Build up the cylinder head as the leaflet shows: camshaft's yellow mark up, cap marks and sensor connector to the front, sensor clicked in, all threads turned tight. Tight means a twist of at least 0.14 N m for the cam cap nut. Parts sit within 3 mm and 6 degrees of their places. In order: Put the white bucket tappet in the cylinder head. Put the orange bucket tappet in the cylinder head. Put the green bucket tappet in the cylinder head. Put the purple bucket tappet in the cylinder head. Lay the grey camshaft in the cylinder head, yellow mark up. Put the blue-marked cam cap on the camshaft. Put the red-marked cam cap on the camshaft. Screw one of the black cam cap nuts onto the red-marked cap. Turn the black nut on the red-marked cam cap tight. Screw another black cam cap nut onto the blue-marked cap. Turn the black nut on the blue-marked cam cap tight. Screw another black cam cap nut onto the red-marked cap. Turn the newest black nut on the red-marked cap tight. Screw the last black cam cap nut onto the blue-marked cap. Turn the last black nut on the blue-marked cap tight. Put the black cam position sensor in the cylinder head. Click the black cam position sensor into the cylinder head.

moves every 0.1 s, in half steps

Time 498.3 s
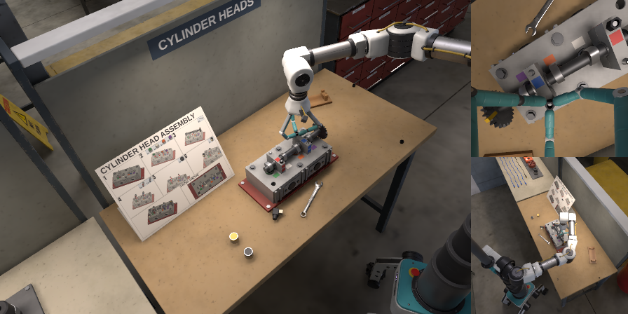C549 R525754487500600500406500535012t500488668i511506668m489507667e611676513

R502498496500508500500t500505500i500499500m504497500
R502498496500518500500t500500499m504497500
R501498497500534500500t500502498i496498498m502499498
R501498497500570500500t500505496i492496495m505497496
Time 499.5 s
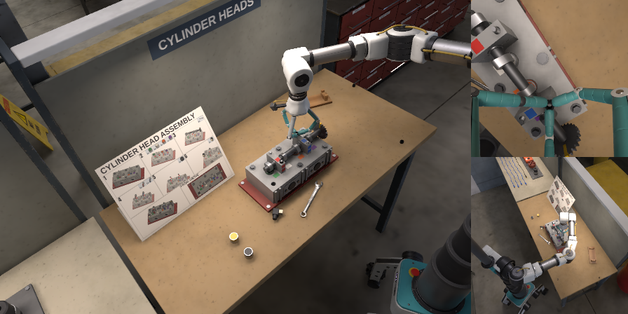C549 R525754486500600500550500586008t500490667i509506667m491505667e611678512

R503496498500642500500e501518497
R502496496500640500500
R502496496500640500500
R502496496501640502500
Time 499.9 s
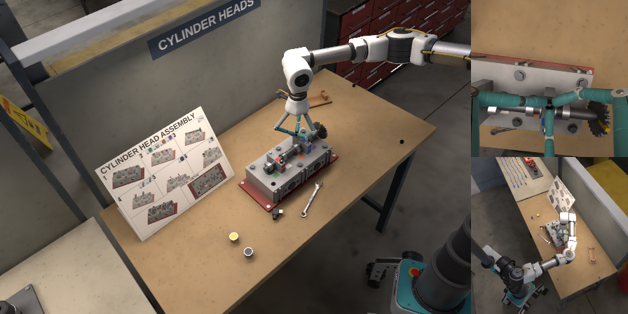C549 R525754486500600500598500519008t500490667i509505667m491505667e611681512

R503496498500640500500
R503496498500640500500
R502496496500642500500
R502496496500642500500
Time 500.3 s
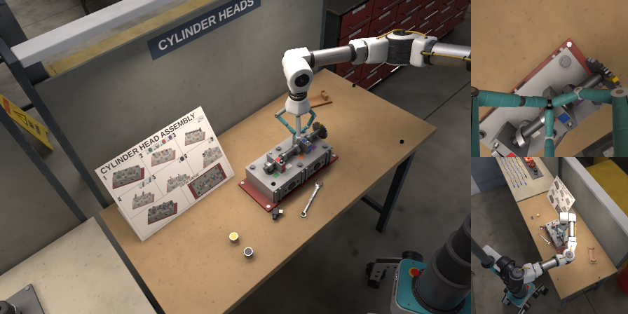C549 R525754486500600500579500439008t500490667i509505667m491505667e611683512

R502496496500640500500
R502496496500640500500
R502496496500640500500
R502496496500640500500
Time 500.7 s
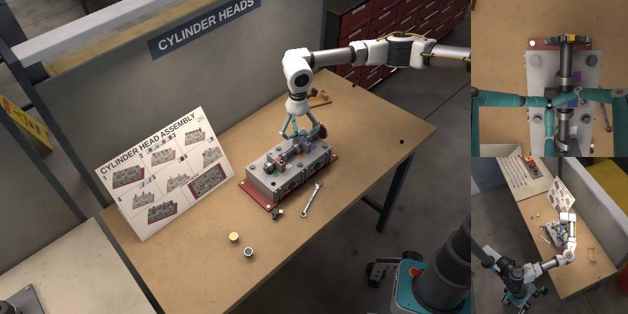C549 R525754486500600500507500400008t500490667i509505667m491505667e611684511

R502496496500640500500
R502496496500640500500
R502496496502634499500
R502496496502594499500
